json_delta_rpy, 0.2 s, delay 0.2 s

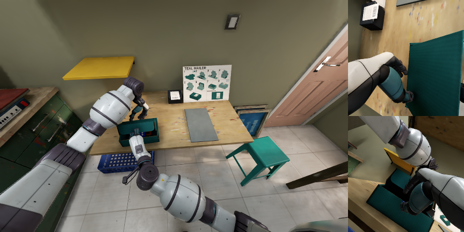R 553 184 893, 73 21 -65, 62 19 76, 31, tips 22 33 153, 30 83 155, 6 85 155. L 722 212 895, -30 53 -79, -62 52 58, 61, tips 21 -16 154, 30 -96 155, 6 -98 154. Base. Head -4 47. Camera 168 -7 1489, 68 -5 -73, -7 -100 0

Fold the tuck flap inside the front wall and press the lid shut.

{"right": {"position": {"x": -3.4, "y": 0.1, "z": -5.9}, "rotation": {"roll": 0.0, "pitch": 0.2, "yaw": 0.1}, "grip": 0.29, "middle": {"middle_x": 0.2, "middle_y": -1.3, "middle_z": 0.1}}, "left": {"position": {"x": -0.7, "y": 0.4, "z": -1.5}, "rotation": {"roll": -0.9, "pitch": -1.3, "yaw": -0.1}, "grip": 0.39, "thumb": {"thumb_x": 0.3, "thumb_y": -1.4, "thumb_z": -0.3}}}
